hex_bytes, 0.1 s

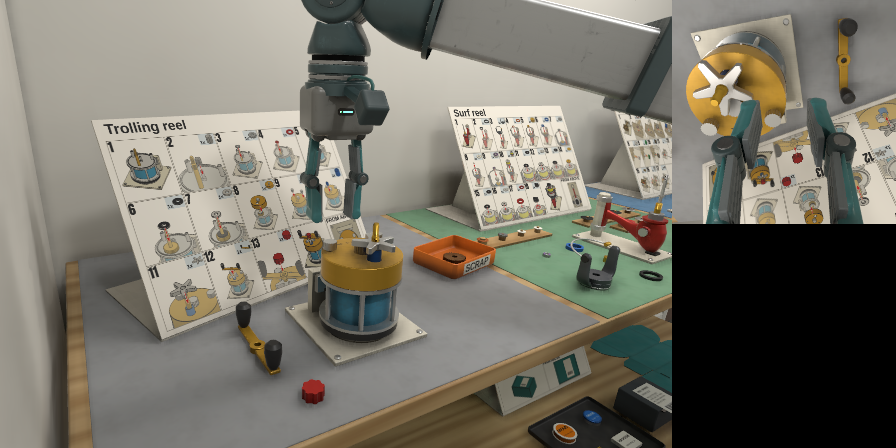R 2 149 507, 0 100 0, -92 0 -38, 34. Base. Camera 336, 1 32 95, 100 -3 0

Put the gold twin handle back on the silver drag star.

7E28E58CC805801798A40800800800
